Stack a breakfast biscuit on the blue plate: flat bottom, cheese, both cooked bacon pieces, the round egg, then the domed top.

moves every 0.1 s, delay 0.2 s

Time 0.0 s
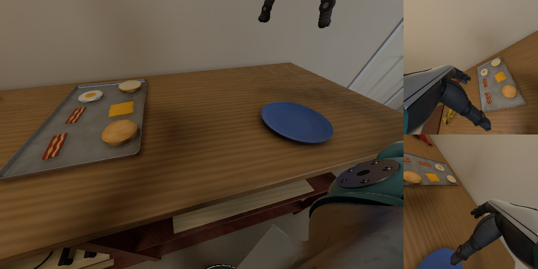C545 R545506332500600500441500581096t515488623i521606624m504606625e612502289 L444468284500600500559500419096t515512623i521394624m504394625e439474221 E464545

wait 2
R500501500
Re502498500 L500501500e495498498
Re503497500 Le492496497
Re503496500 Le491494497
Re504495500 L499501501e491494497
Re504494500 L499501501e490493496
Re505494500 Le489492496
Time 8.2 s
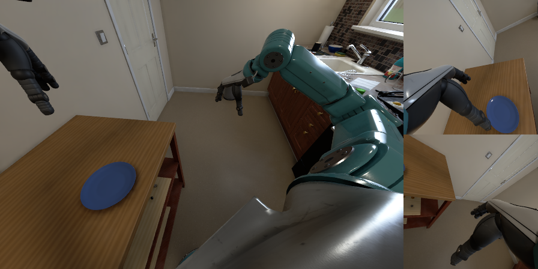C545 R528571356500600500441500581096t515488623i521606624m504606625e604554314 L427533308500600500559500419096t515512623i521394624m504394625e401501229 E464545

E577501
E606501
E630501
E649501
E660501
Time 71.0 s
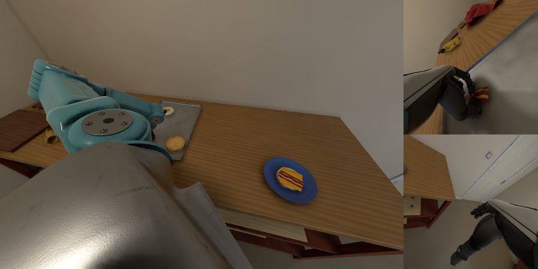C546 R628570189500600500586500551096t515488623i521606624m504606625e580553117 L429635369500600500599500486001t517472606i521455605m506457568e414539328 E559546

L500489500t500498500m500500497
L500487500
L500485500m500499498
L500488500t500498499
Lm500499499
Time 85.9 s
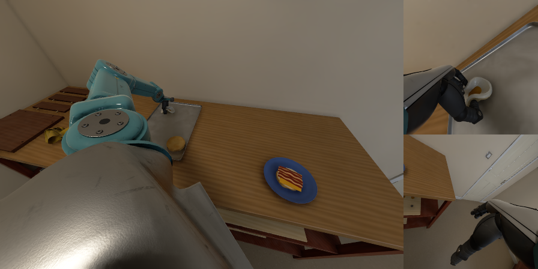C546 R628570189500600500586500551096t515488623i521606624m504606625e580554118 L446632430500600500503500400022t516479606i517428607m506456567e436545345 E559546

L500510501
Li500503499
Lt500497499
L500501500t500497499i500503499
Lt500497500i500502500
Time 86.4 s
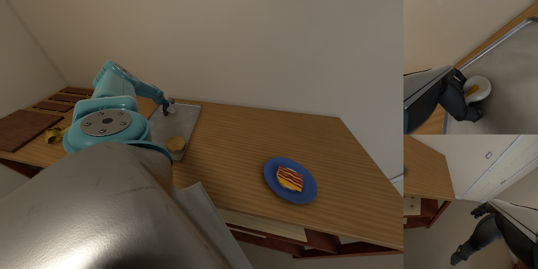C546 R628570189500600500586500551096t515488623i521606624m504606625e580554118 L446635430500600500503500400019t517476606i517431607m506455565e438546347 E559546

L500497500i500502500
L500494500t500497500i500502500
L500490500i500503499
L500488500t500497499
L500485500t501497499
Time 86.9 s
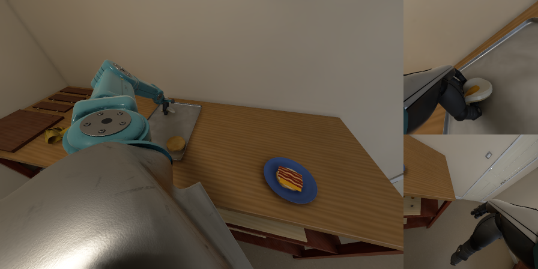C546 R628570189500600500586500551096t515488623i521606624m504606625e580554118 L446633430500600500503500400015t517474606i517432607m506455565e437545346 E559546

L500485500
L500490500i500503500
Lt500498500
hold
Lt500498500i500503500
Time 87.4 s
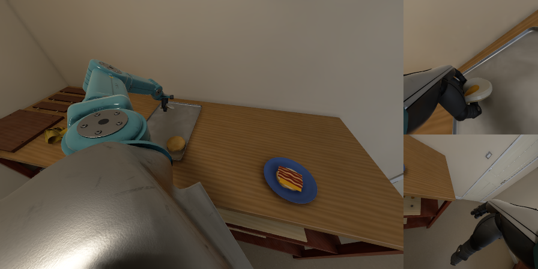C546 R628570189500600500586500551096t515488623i521606624m504606625e580554118 L446628430500600500503500400012t517472606i517434607m506455565e433544344 E559546

Li500502500
Lm500501502
Lm500501503
Lm500501504
Lm500500503
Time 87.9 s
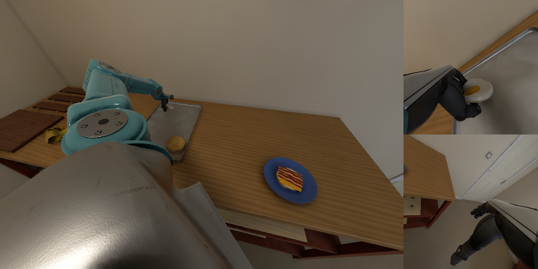C546 R628570189500600500586500551096t515488623i521606624m504606625e580554118 L446628430500600500503500400010t517471606i518435607m506456566e433544344 E559546

Lm500500503
L501497499
L503486497m500500502
L508475493m500500502
L520472484m500500502
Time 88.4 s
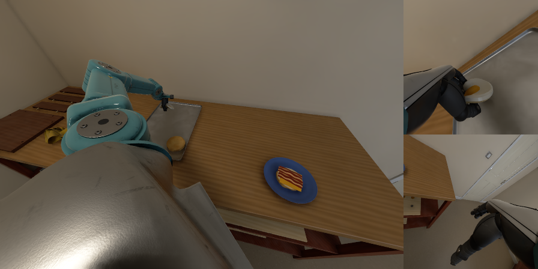C546 R628570189500600500586500551096t515488623i521606624m504606625e579554117 L447626429500600500503500400009t517470606i518435608m506457570e431544343 E559546

L533475475500501500500i500501500
L541485469500503500500
L544495466500505500500m500500501
L546500464499506500500e495502497
L547500464499507499500
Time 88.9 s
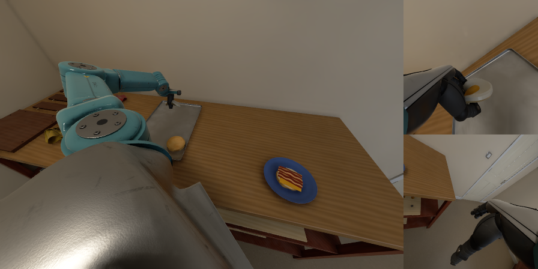C546 R628570189500600500586500551096t515488623i521606624m504606625e580554118 L463616417500600501500501400009t517470606i517435608m506457572e422542337 E559546

L547500464499507499500
L546501464499507500500
L546500464499507500500
L546500464499507500500
L546500464499507500500
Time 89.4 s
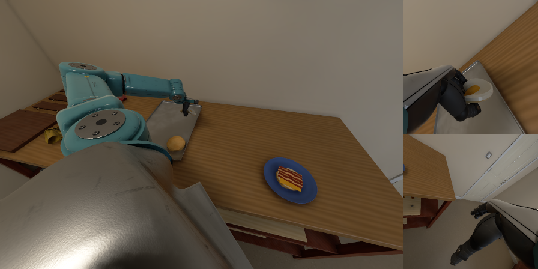C546 R628570189500600500586500551096t515488623i521606624m504606625e580554118 L487616398500600500488500401009t517470606i517435608m506457572e424542338 E559546

L546500464500506500500
L546500464500506500500
L546500464500507500500
L546500464499507500500
L546500465499507500500
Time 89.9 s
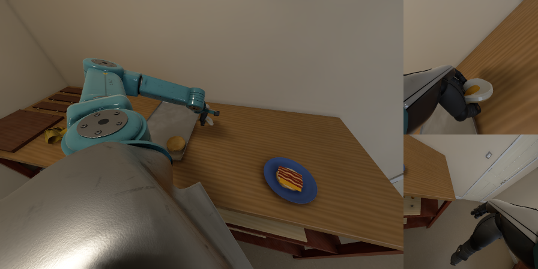C546 R628570189500600500586500551096t515488623i521606624m504606625e580554118 L511616379500600500476500403009t517470606i517435608m506457572e436542346 E559546

L546500465499507500500e541500516
L546500464500507499500
L546499465500507499500
L546500464499507500500
L546500464499507500500
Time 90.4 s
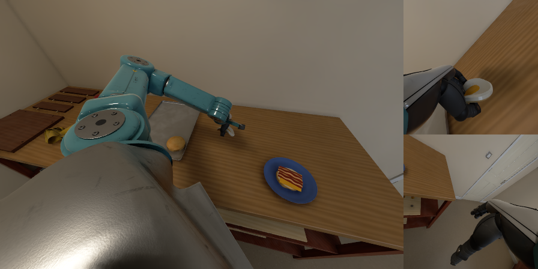C546 R628570189500600500586500551096t515488623i521606624m504606625e580554118 L535616360500600500464500407009t517470606i517435608m506457572e458543353 E559546

L546500464500507500500e554501501
L546500464500506500500e556499497
L546499464500506500500
L546500464500507500500
L545500465500507499500
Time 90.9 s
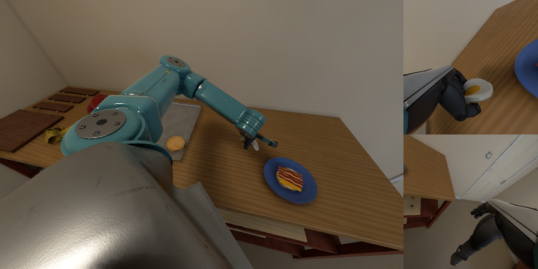C546 R628570189500600500586500551096t515488623i521606624m504606625e580554118 L559616341500600500454500411009t517470606i517435608m506457572e486544353 E559546

L546499465500507499500e549502482
L545499464500507500500e548501479
L545499465500506500500e545503476
L542500467500504499500e540504475
L534500473500502499500
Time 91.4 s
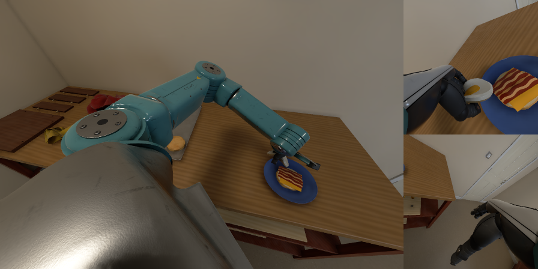C546 R628570189500600500586500551096t515488623i521606624m504606625e579554118 L582615323499600500443499418009t517470606i517435608m506457572e511546343 E559546

L524500481
L513499490
hold
hold
hold
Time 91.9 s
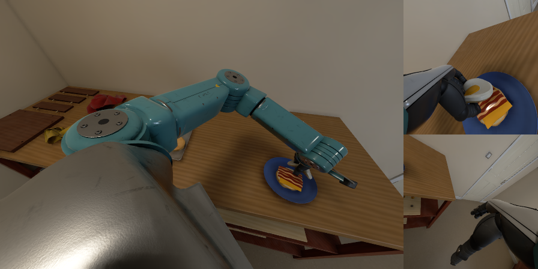C546 R628570189500600500586500551096t515488623i521606624m504606625e580554118 L593615314500600500442500419009t517470606i517435608m506457572e521547335 E559546

hold
L500508501
L500516501
L500521500
L500520500
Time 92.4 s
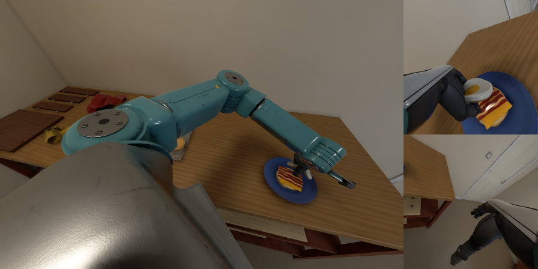C546 R628570189500600500586500551096t515488623i521606624m504606625e580554118 L593619314500600500442500419009t517470606i517435608m506457572e521549335 E559546

L500516500
L500511500
L500506500
hold
hold
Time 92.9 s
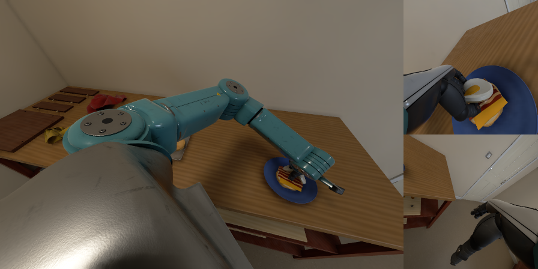C546 R628570189500600500586500551096t515488623i521606624m504606625e580554118 L593626314500600500442500419009t517470606i517435608m506457572e521554334 E559546

L500500500
hold
Lt501502504i500499503m500500501
L500498500t501516515i498485514
L500496500t499533518i497467516m500500502
L500494500t499534512i499465510e501493500
L500493500t499524503i501480502
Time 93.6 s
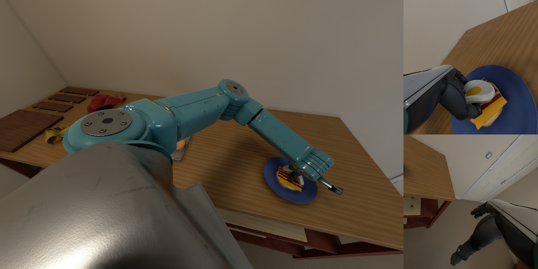C546 R628570189500600500586500551096t515488623i521606624m504606625e580554118 L593625314500600500442500419034t518486621i515417623m506457573e521553334 E559546

L500492499t498511498i501491498
L500493500t498505498i500497499
L500494500
hold
L500498500t500501500
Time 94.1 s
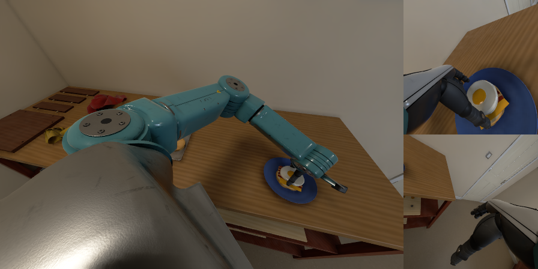C546 R628570189500600500586500551096t515488623i521606624m504606625e580554118 L593622314500600500442500419069t515511623i515397625m506457574e522551334 E559546

hold
L500499501
L500497500
L500494500
L500494500
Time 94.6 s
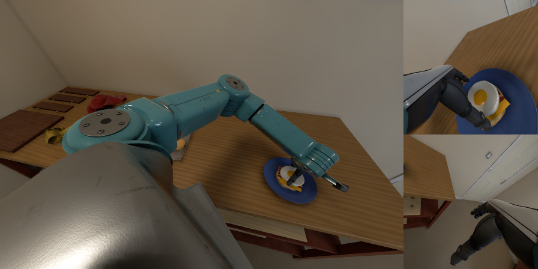C546 R628570189500600500586500551096t515488623i521606624m504606625e580554118 L593621314500600500442500419071t515512623i515396624m506457574e521550335 E559546

hold
L500499500
hold
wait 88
L494487505
L485477512
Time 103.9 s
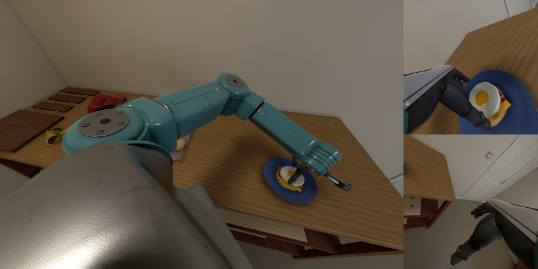C546 R628570189500600500586500551096t515488623i521606624m504606625e580554118 L593620314500600500442500419071t515512623i515396624m506457574e521550335 E559546

L473479522
L463491530e463488526
L458498534500501501500
L456501533
L455502530
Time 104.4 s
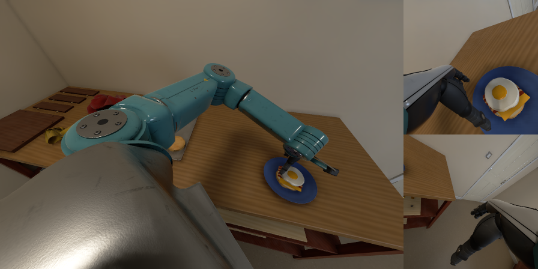C546 R628570189500600500586500551096t515488623i521606624m504606625e580554118 L581612324501600500442500419071t515512623i515396624m506457574e506544346 E559546

L454502529500501500500
L453502527e446496512
L452502526
L452502525500501501500
L451502523
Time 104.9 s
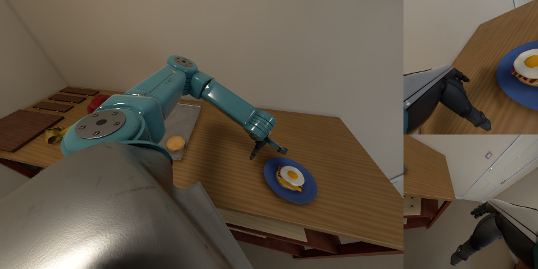C546 R628570189500600500586500551096t515488623i521606624m504606625e580554118 L557613340501600500440500420071t515512623i515396624m506457574e478543354 E559546

L450502521500501500500
L449502519
L448502517
L448502516500501501500
L447502514
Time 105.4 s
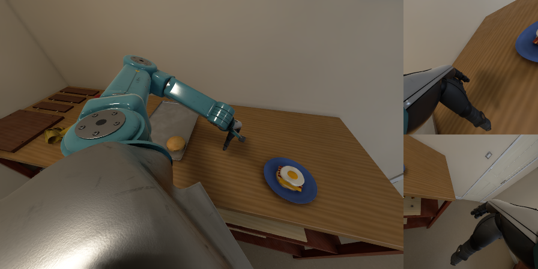C546 R628570189500600500586500551096t515488623i521606624m504606625e580554118 L531614351501600500439501421071t515512623i515396624m506457574e445543350 E559546

L447501512500501500500e443499466
L447502510e446499460
L447502509499501500500e453497457
L446501507e459493455
L445502505
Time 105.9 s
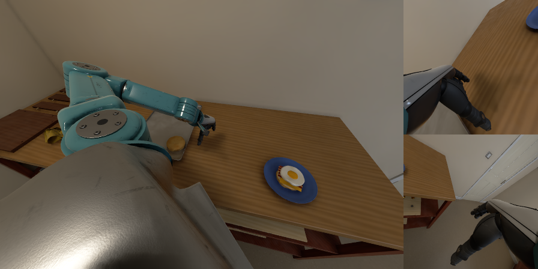C546 R628570189500600500586500551096t515488623i521606624m504606625e580554118 L504615358500600500438500422071t515512623i515396624m506457574e417542331 E559546

L446502503500501500500
L450501502
L458501501
L467501501
L481501501
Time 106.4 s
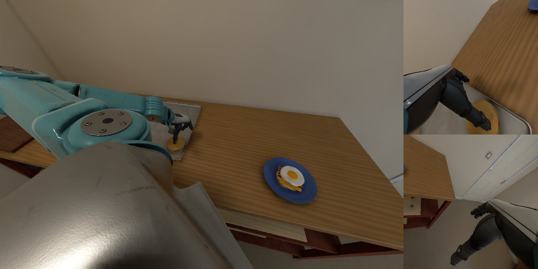C546 R628570189500600500586500551096t515488623i521606624m504606625e580554118 L477616360500600500436500423071t515512623i515396624m506457574e403533311 E559546

hold
hold
hold
hold
hold
hold
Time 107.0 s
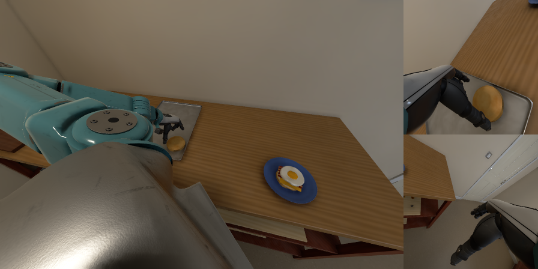C546 R628570189500600500586500551096t515488623i521606624m504606625e580554118 L470616360500600500437500423071t515512623i515396624m506457574e402530309 E559546

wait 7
L499513500
L498525500
L498530501
L499528500
L500523500
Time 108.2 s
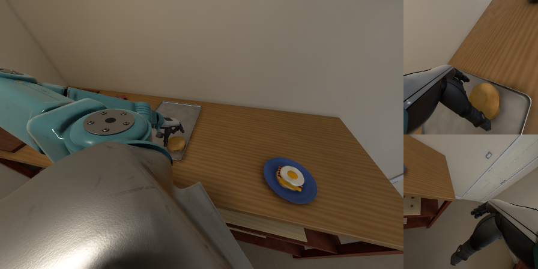C546 R628570189500600500586500551096t515488623i521606624m504606625e580554118 L470624360500600500437500423071t515512623i515396624m506457574e402536310 E559546

L500516500
L500508500
hold
hold
hold
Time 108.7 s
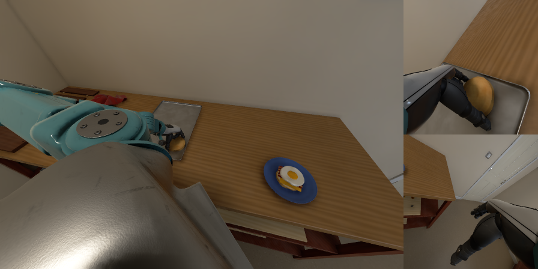C546 R628570189500600500586500551096t515488623i521606624m504606625e580554118 L470631360500600500437500423071t515512623i515396624m506457574e403542311 E559546

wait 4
Lt500492501i500504501
Lt500487501i500510501
Lt500490501i500509501
Lt500495501i500504501m500500499
Lt500493501i500506501m500500497
hold
Lm500500497
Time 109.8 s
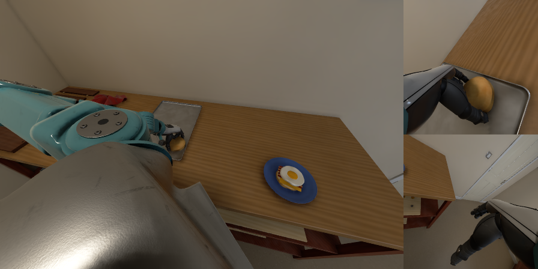C546 R628570189500600500586500551096t515488623i521606624m504606625e580554118 L470631360500600500437500423056t515501625i515404626m506457573e403542311 E559546

L500499500m500500497
L499495500m500500497
L500491500m500500497
L500488500
L500486500m500499498
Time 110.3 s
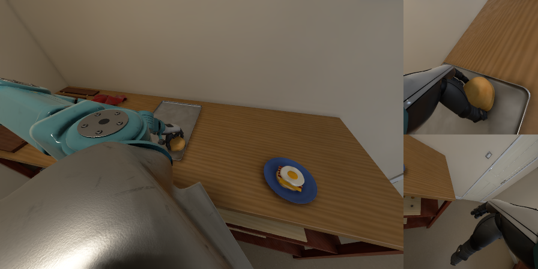C546 R628570189500600500586500551096t515488623i521606624m504606625e580554118 L470629360500600500437500423050t515497625i515408626m506457568e403540311 E559546

L500485500e499491496
L500490500
Li500502500
hold
hold
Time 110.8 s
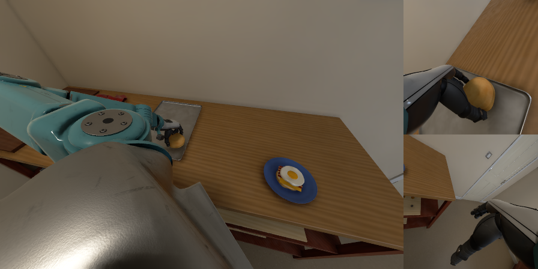C546 R628570189500600500586500551096t515488623i521606624m504606625e580554118 L470624360500600500437500423050t515497625i515408626m506456566e402536310 E559546

L501487500t500497500i500502500
L505473500
L518467499
L534469499500501500500t500497500i500502500
L547481498500502500500
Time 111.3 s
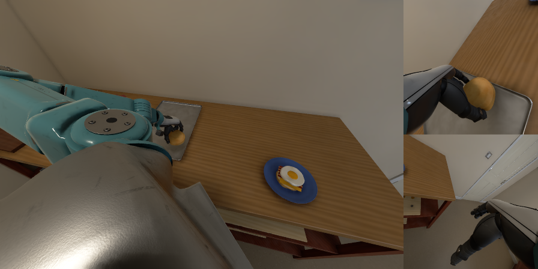C546 R628570189500600500586500551096t515488623i521606624m504606625e580554118 L473615360500600500437500423048t515496625i515409626m506456566e403530310 E559546

L554493497500502500500i500503500
L558499496500503500500t500497500
L559499494500503500500i500503500
L558500491500503500500t500497500
L557500489t500497500
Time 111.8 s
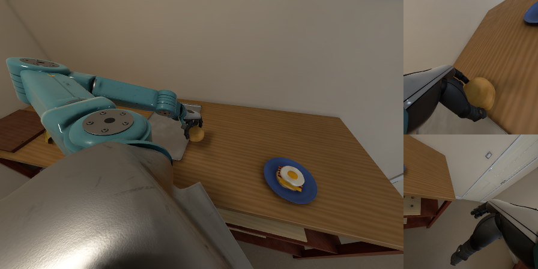C546 R628570189500600500586500551096t515488623i521606624m504606625e580554118 L500610358500600499433499425046t515494625i515411626m506456566e415537329 E559546

L557500487501502499500i500503500
L556499485501503499500t500497500
L555499483500503500500
L555500481500503500500
L555500478500503500500t500499499i500501500e562504519
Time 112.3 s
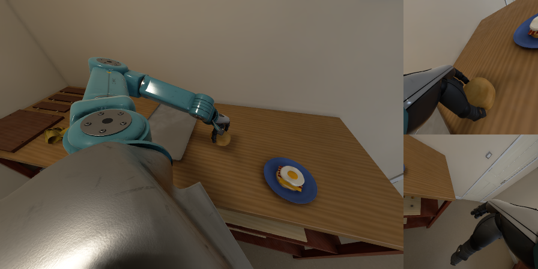C546 R628570189500600500586500551096t515488623i521606624m504606625e580554118 L529610351500600500430500428044t515493625i515413626m506456566e442543349 E559546

L553500476500503500500t500500499i500500499m500500501e563502513
L552499475500503500500i500499500m500500502
L551500473500503500500m500501503
L551499472500503499500t500500499m500501503
L550500470500503499500
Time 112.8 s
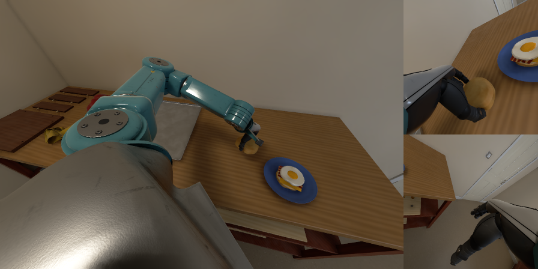C546 R628570189500600500586500551096t515488623i521606624m504606625e580554118 L557610338499600500427499432046t515494624i515410626m506456568e475545354 E559546

L548500468t500497500i500503500e557502487
L547500466500503499500i500504500m500499499e555501483
L545499465501503499500m500499498e551502480
L541500465500503500500t500498500i500502500e546504478
L534499471t500499500i500501500e537503479
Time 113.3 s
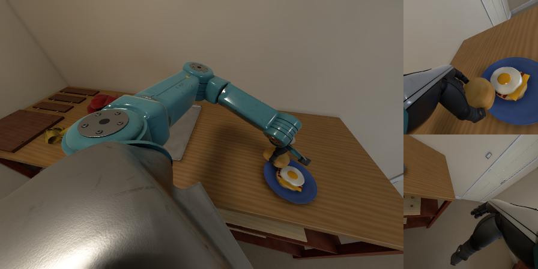C546 R628570189500600500586500551096t515488623i521606624m504606625e580554118 L582610321500600500423500436044t515493623i515412626m506456569e503547347 E559546

L525500478t500501500i500499500m500500501e527503483
L514500488
Li500499500m500501502
L501499500500500499500m500501502
Lm500500502
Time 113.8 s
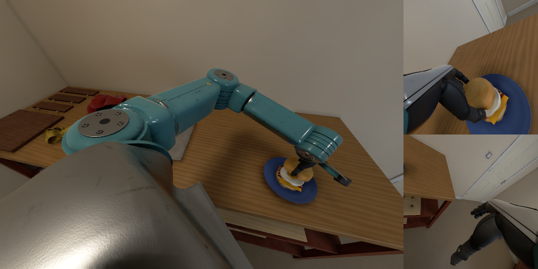C546 R628570189500600500586500551096t515488623i521606624m504606625e579554118 L593610311499600500423499437046t515494623i515411626m506456570e516548340 E559546

hold
hold
L500508500
L500516500i500501500
L500520500
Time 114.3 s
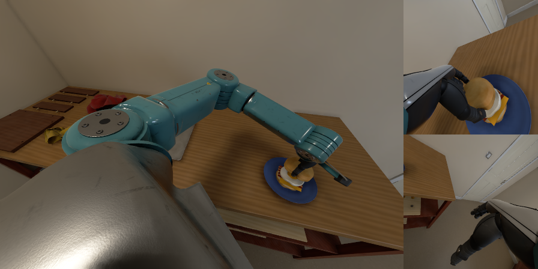C546 R628570189500600500586500551096t515488623i521606624m504606625e580554118 L593611311500600500423500437046t515495623i515410626m506456572e516549340 E559546

L500519501
L500516501
L500513500
hold
L500502500
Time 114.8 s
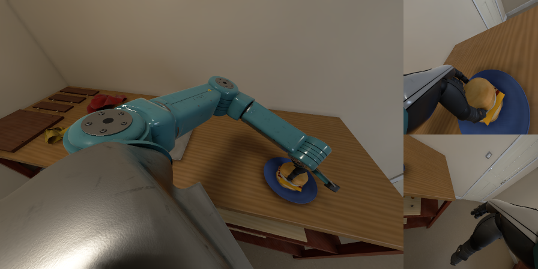C546 R628570189500600500586500551096t515488623i521606624m504606625e580554118 L593620312500600500422500437046t515495623i515410626m506456572e516554338 E559546

Lm500500501
Lt500501500i501500500
hold
Lt500502500i500499500
L500499500t500507501i499493500m500500501
Lt500512500i499488499m500500502
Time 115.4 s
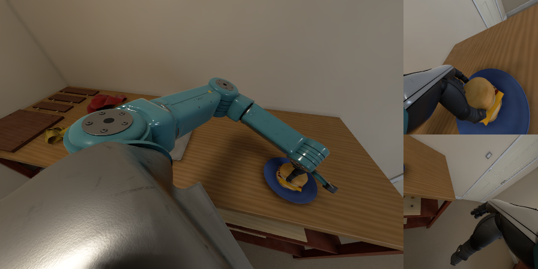C546 R628570189500600500586500551096t515488623i521606624m504606625e580554118 L593620312500600500423500437048t515496623i516409625m506456572e516554338 E559546

Lt500513499i500488498
Lt500509499
hold
Lt500502500
Li500499500
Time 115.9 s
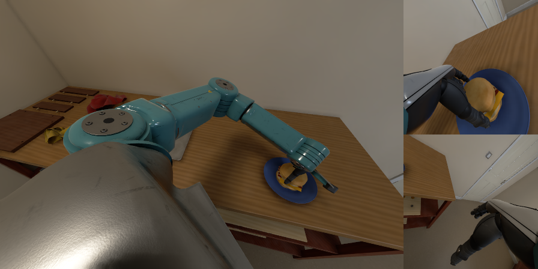C546 R628570189500600500586500551096t515488623i521606624m504606625e580554118 L593620312500600500423500437070t515511623i515395624m506456574e516554338 E559546

hold
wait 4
L500499500
hold
L500499500
L500499500
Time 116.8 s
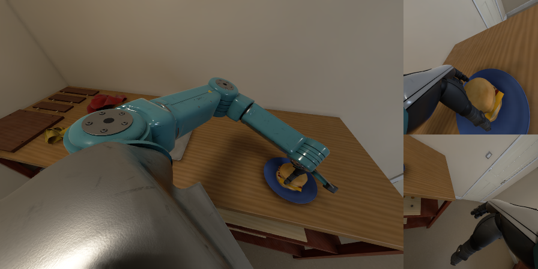C546 R628570189500600500586500551096t515488623i521606624m504606625e580554118 L593620312500600500423500437072t515512623i515394624m506456574e516554338 E559546

L500498500
L500492500
L500482500e501487502
L497469502
L491458504
